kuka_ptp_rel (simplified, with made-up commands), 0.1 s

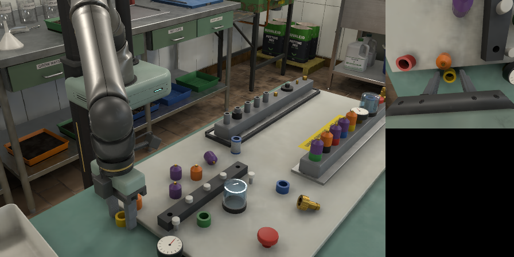R joints 42 56 12 67 -12 58 -119, 573 -385 17, 0 0 -100, 100 0 0, 45. Torso joints 529. Camera 1079 -722 542, -59 65 -48, 74 68 0

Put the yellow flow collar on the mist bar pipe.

PTP_REL {A1 0.01, A2 -0.01, A3 0.00, A4 0.05, A5 0.00, A6 -0.04, A7 0.01}
GRIP(4.9)
